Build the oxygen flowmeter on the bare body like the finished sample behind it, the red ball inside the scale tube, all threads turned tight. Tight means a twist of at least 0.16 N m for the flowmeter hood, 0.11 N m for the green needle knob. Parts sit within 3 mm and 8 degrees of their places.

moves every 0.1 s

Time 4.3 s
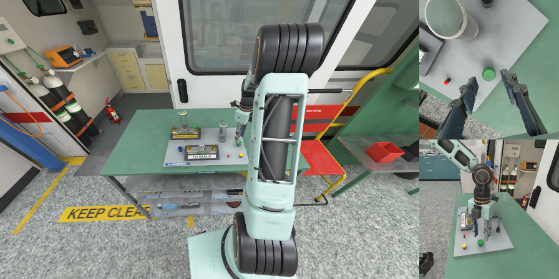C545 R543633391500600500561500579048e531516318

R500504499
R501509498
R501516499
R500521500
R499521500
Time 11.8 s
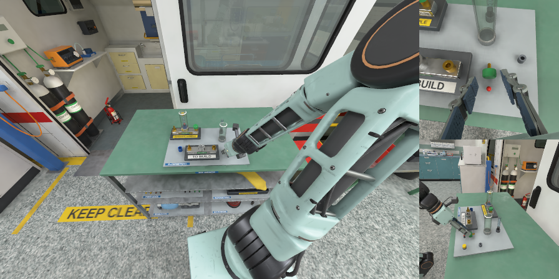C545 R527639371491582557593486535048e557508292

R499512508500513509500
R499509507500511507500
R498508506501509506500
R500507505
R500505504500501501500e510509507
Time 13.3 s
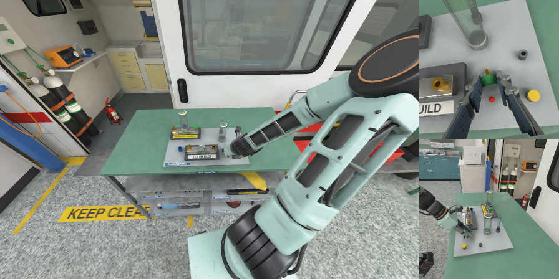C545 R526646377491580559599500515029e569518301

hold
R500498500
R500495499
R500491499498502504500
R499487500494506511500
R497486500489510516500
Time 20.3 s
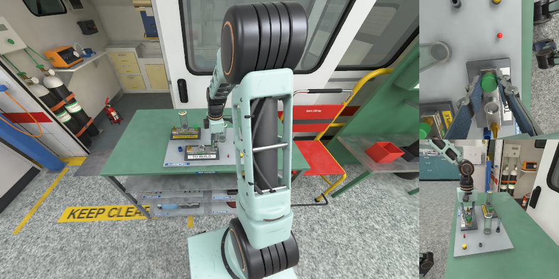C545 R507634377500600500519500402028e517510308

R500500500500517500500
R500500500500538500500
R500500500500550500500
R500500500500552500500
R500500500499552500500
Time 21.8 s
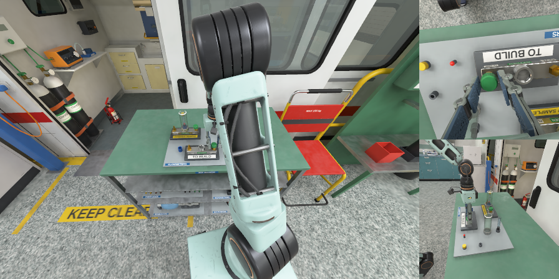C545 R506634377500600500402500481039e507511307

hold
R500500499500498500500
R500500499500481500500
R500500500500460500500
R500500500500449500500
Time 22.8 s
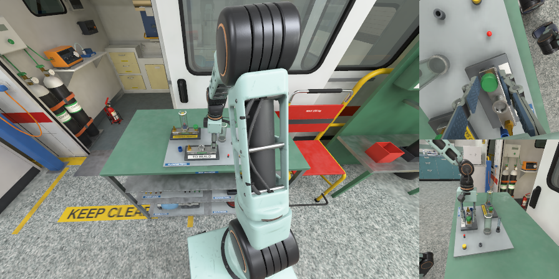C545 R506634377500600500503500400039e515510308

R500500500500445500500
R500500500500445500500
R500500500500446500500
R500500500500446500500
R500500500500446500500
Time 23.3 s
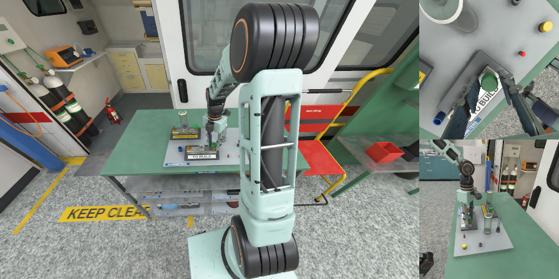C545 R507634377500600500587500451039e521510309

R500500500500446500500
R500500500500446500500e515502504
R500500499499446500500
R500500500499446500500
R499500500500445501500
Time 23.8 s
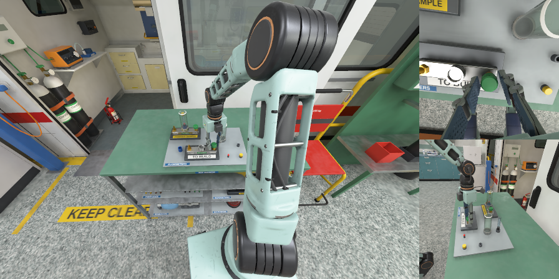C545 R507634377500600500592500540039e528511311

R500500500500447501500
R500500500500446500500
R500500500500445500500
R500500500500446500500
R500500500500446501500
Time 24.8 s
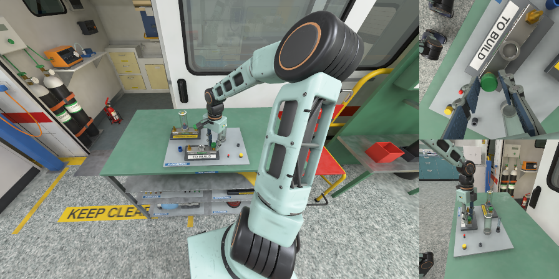C545 R507634377500600500417500556039e542515314

R500500500500464500500
R500500500500485500500
hold
hold
R500500500500501501485
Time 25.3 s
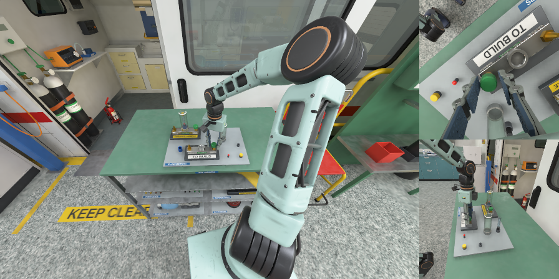C545 R506634377500600500406500535039e546516315

hold
hold
hold
R499500500500501500500
R499500500500518500500
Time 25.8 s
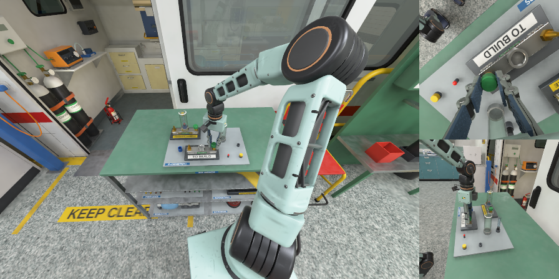C545 R507634377500600500407500536028e546516315

R500500500500540500500
R500501500500552500500
R500501500499554500500
R500501500499554499500
R500501500499554499500
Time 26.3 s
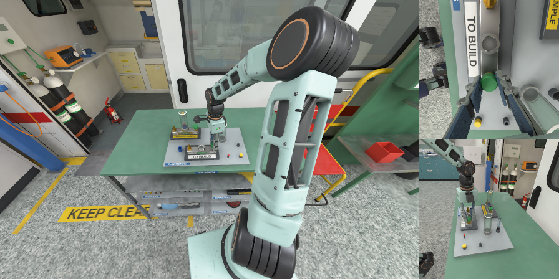C545 R507634377500600500481500598028e538513313

R500501500499554500500
R500501500499554500500
R500501500499554499500
R500501500499554500500
R500501500500554500500
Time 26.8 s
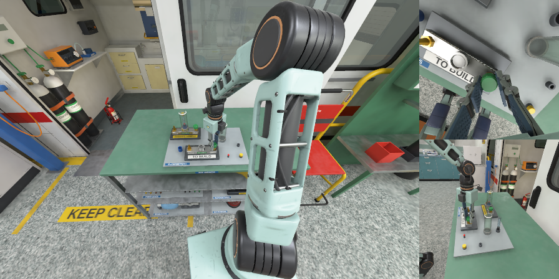C545 R507634377500600500573500568028e530511311

R500501500500554500500
R500501500499554500500
R500501500499554500500
R500501500500554500500
R500501500500553500500e492499499
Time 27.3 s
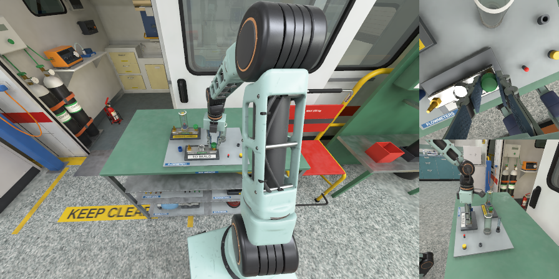C545 R507634377500600500596500472028e523510310

R501501500500554500500
R501501500500554500500
R500501500500554500500
R500501500500555500500
R501501500500554500500
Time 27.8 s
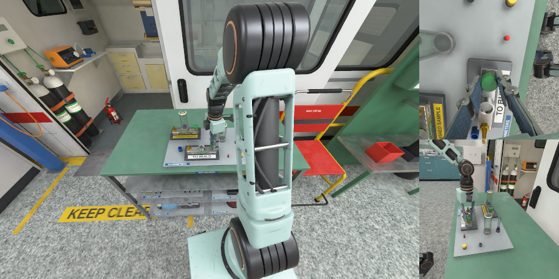C545 R507634377500600500537500407028e517510309

R501501500499554500500
R501501500499554500500
R501501500500554499500
R501501500500554499500
R501501500500555500500
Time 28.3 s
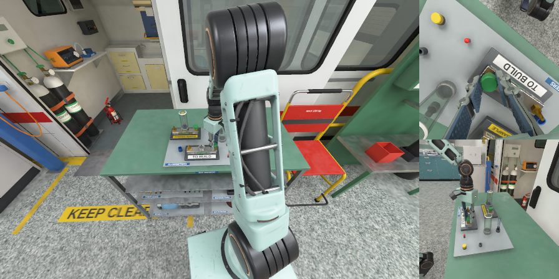C545 R507634377499600500432500426028e511511308

R501501500500554500500e491502499
R501501500499553499500
R501501500499536500500
R501501500500514500500
hold
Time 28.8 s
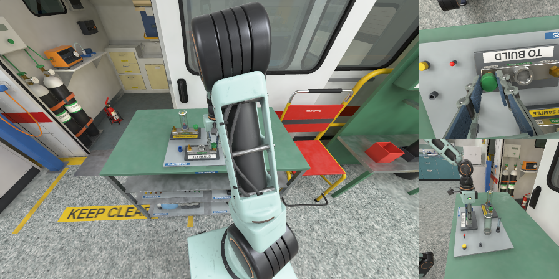C545 R507634377500600500402500481028e507511307

hold
R501500500500500500511
hold
hold
R500500500500499500500
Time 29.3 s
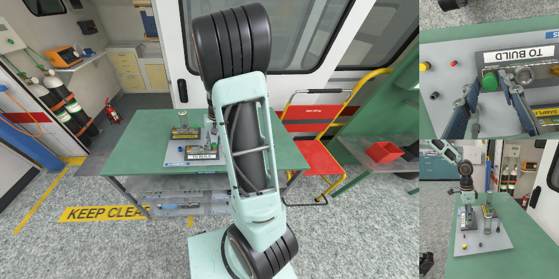C545 R507634377500600500402500482039e507511307

R500500500500498500500
R500500500500481500500
R500500500500460500500
R500500500500449500500
R499500500500446500500
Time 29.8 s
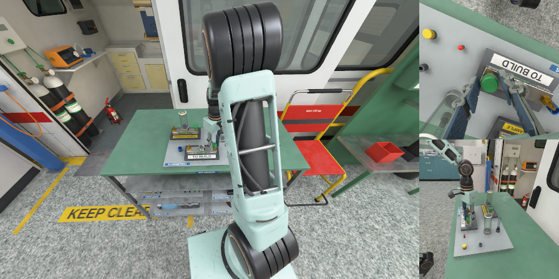C545 R507634377500600500430500429039e510511308

R499500500500446500500
R500500500500446500500
R501500500500445501500
R500500500500446501500
R500500500500447500500
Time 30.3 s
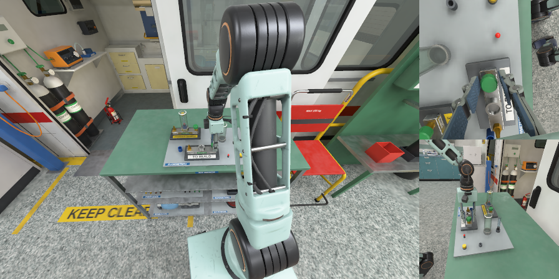C545 R507634377500600500524500403039e516510308

R500500500500446500500
R500500500500446500500
R500500500500446500500
R499500500500446500500
R500501500500446500500e515501504
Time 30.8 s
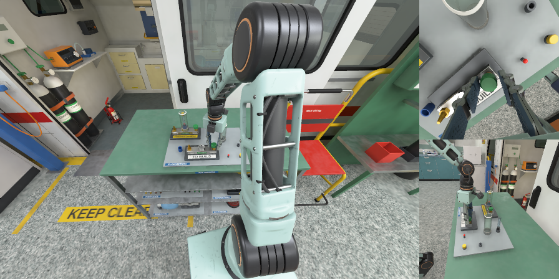C545 R507634377500600500595500469039e522510309

R500500500500446500500
R500500500500445500500
R500500500500446500500
R500500500499446500500
R500500500499446500500
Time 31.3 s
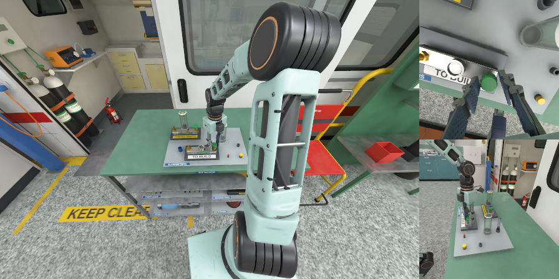C545 R507634377500600500582500558039e529511311

R500500500500447501500
R500500500500447501500
R500500500500446500500
R500500500501446500500
R500500500500446501500
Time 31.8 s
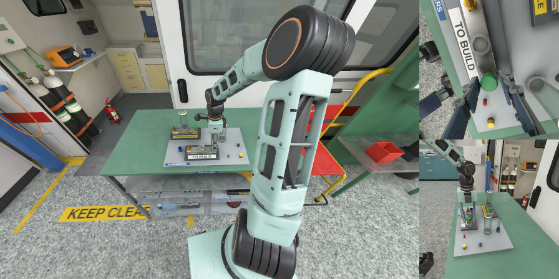C545 R507634377500600500484500599039e536513312

R500500500500446500500
R500500500500446500500
R500500500500446500500e519507504
R500500500500447500500
R500500500500465501500
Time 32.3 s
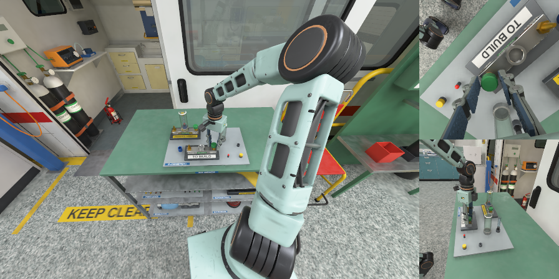C545 R507634377500600500409500542039e545516315

R500500500500486501500
hold
hold
R500500500500501500485
hold
hold
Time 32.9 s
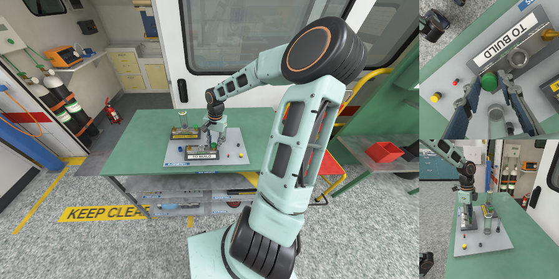C545 R507634377500600500407500536031e546516315

hold
R500500500500502500500
R500500500500518500500
R500500500500540499500
R500501500500552499500
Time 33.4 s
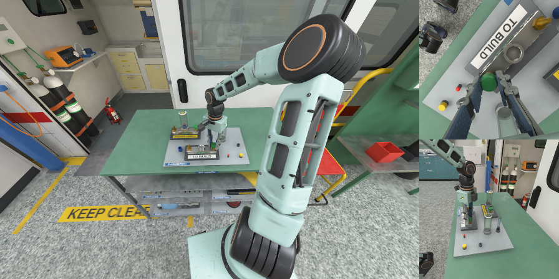C545 R507634377500600500416500554028e543515314

R500501500500554500500
R500501500500553500500
R500501500499553499500
R500501500499554499500
R501501500499554500500
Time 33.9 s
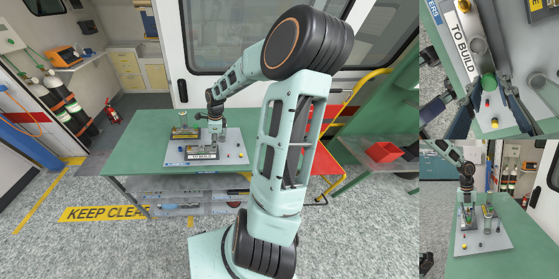C545 R507634377500600500512500599028e534512312

R501501500500554500500
R501501500499555500500
R501501500499553500500
R501501500499555499500
R501501500499554499500e491499499
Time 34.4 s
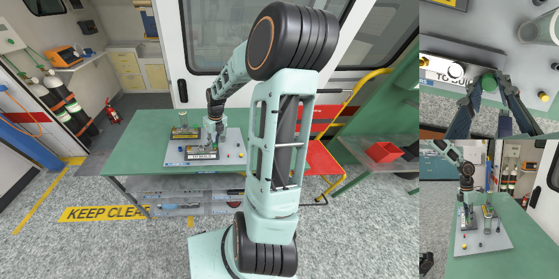C545 R507634377500600500591500541028e527511311

R501501500500553500500
R501501500500554500500
R501501500500555499500
R501501500500555499500
R501501500500554500500
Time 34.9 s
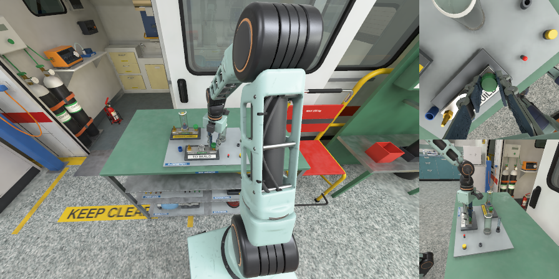C545 R507634377500600500583500444028e521510309

R501501500499553500500
R501501500499554500500
R501501500500554499500
R501501500500555499500
R501501500500555499500
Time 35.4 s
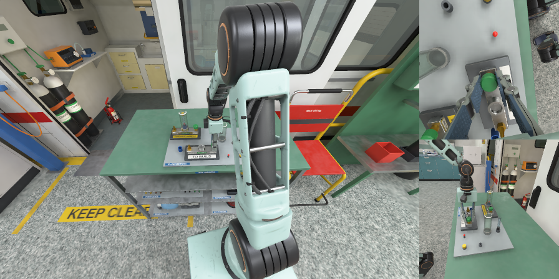C545 R507634377499600500497500400028e515510308

R501501500499555499500
R501501500499555500500
R501501500500554500500e491501499
R501501500500554499500
R501501500500553499500
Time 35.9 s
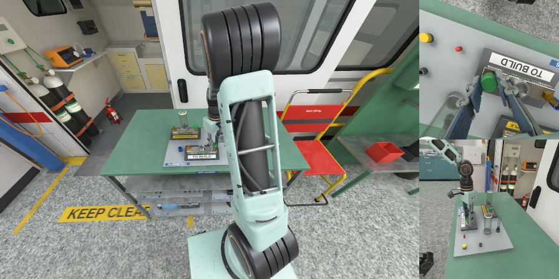C545 R507635377499600500419500442028e509511308

R501500500500536500500
R502500500500515500500
hold
hold
R500500500500500500500
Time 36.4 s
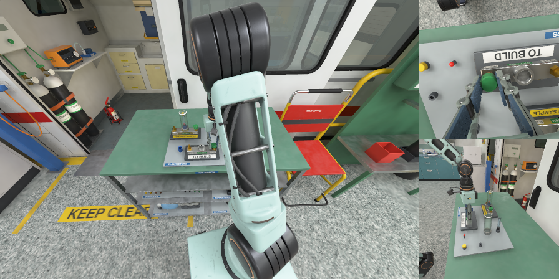C545 R507635377499600500402500482028e506512307

hold
hold
hold
R500500500500500500500
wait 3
R500500500500500500511
hold
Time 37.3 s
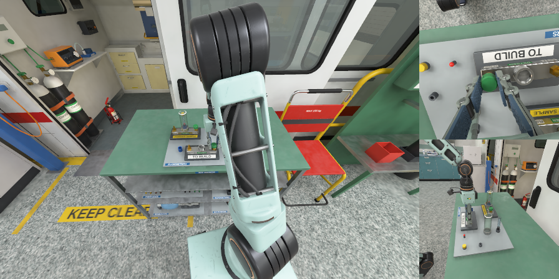C545 R506635377500600500402500482030e506512307

hold
hold
R500500500500497500500
R500500500500478500500
R501500500500458500500
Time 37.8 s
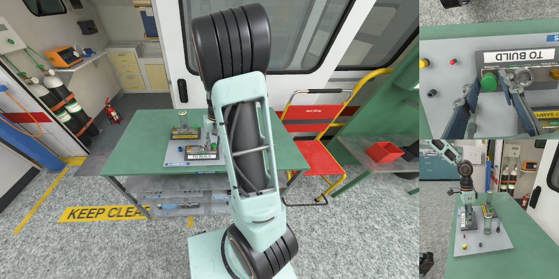C545 R506635377500600500405500469039e507511307

R502500500500448500500
R501500500500446500500
R500500500500446500500
R500500500500446500500
R500500500500446500500
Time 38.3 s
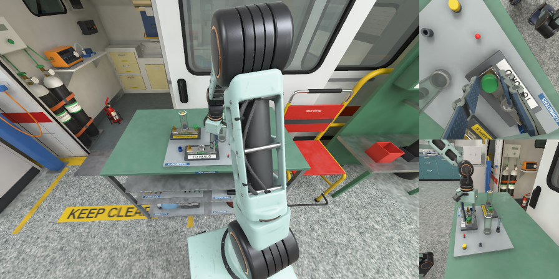C545 R507635377500600500475500403039e513511308

R500500500500446500500
R500500500500446500500
R499500500500447500500
R499500500500446500500
R500500500500446500500
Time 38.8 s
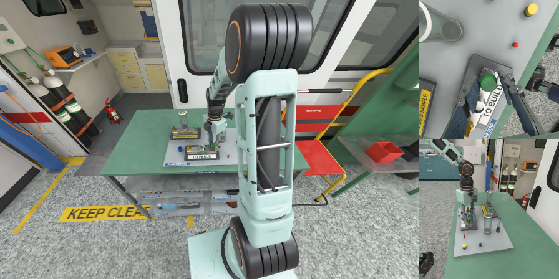C545 R507635377500600500569500428039e519510309

R500500500500446500500
R500500500499446500500
R500501500499445500500
R500501500500446501500
R500500500500447501500
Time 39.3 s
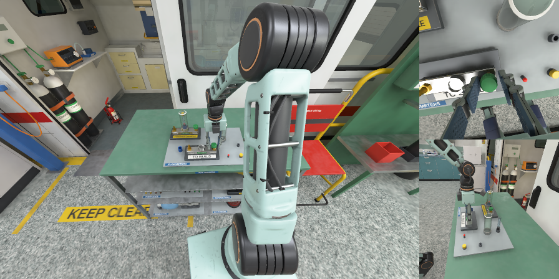C545 R507635377500600500598500521039e525511310

R500499500500446500500e516502503
R500500500500446500500
R500500500500446500500
R500500500500446500500
R500500500500446501500
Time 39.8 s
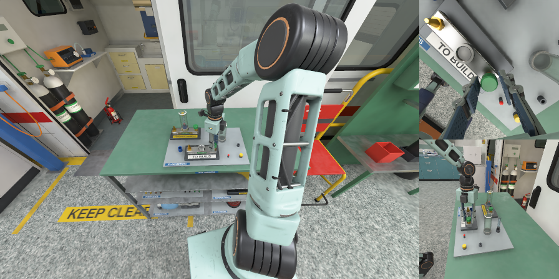C545 R507635377500600500542500591039e533512312

R500500500500446501500
R500500500500447500500
R500500500500447500500
R500500500501446500500
R500500500501446501500
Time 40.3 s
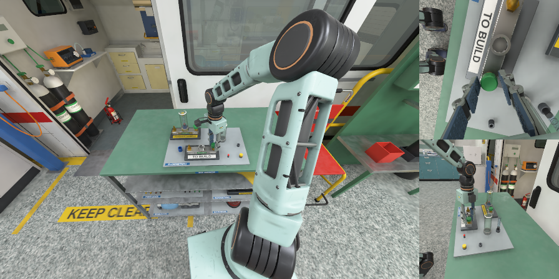C545 R507635377500600500437500578039e541514314

R499500500500448500500
R500500500500467500500
R500500500500487500500
hold
hold
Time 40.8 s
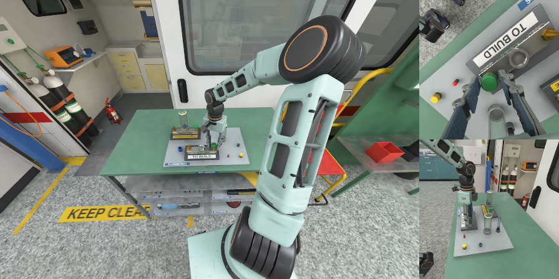C545 R507635377500600500407500537039e545516315

R500500500500501500485
hold
hold
hold
hold
hold
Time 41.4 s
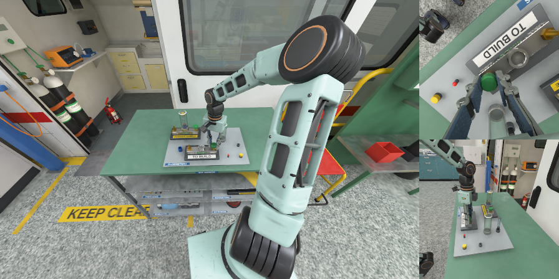C545 R507635377500600500407500538028e545516315

R500500500500503500496
R500500500500521500500
R500501500500541500500
R500501500500551500500
R500501500500554500500
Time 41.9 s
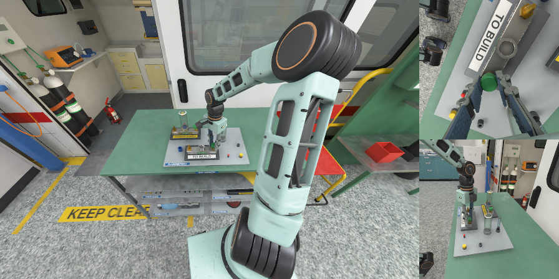C545 R507635377500600500438500578028e540514314

R500501500500554500500
R500501500499555500500
R501501500499555500500
R501501500500554500500e490498498
R501501500499553500500
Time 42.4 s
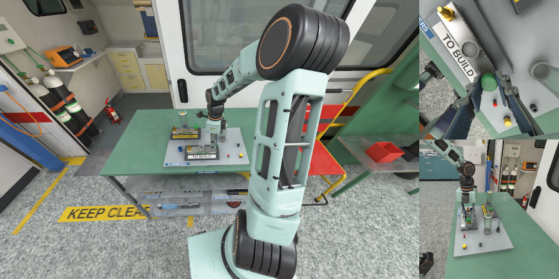C545 R507635377500600500534500594028e533512312

R501501500499555500500
R501501500499554499500
R501501500499555499500
R501501500500555500500
R501501500500554500500
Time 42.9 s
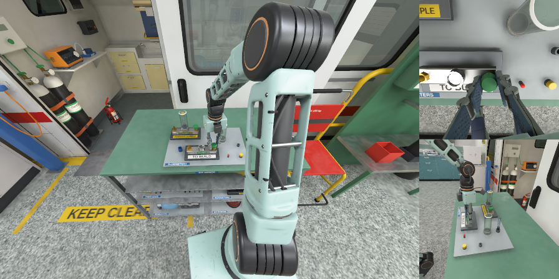C545 R507635377500600500598500519028e526511310

R501501500499554500500
R501501500499555500500
R501501500500554499500
R501501500500553499500
R501501500500554500500
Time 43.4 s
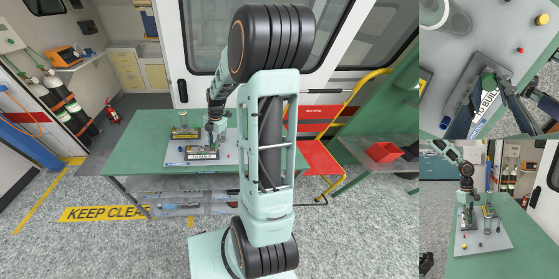C545 R507635377499600500568501427028e519510309

R501501500500555499500
R501501500499555499500
R501501500500555500500e491501499
R501501500500554500500
R501501500499555499500
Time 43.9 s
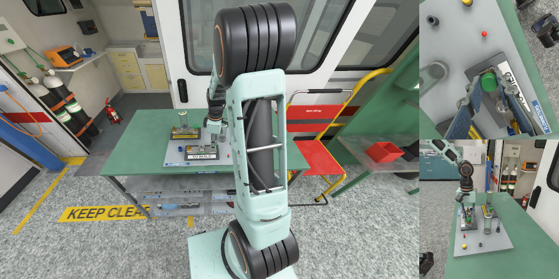C545 R507635377499600500471500404028e513511308

R501501500499553499500
R501501500500553500500
R501501500500546500500
R501501500500538500500
R501501500500529499500
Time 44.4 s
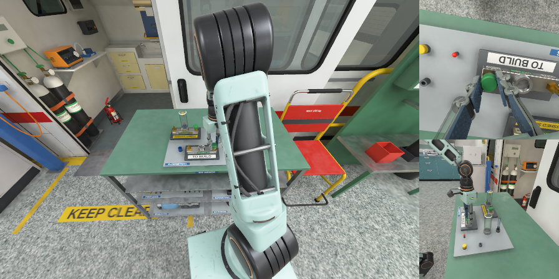C545 R507635377499600501407500462028e507511307

R501501500499520500500
R502501500499511500500
hold
hold
R500500500500500500500
hold
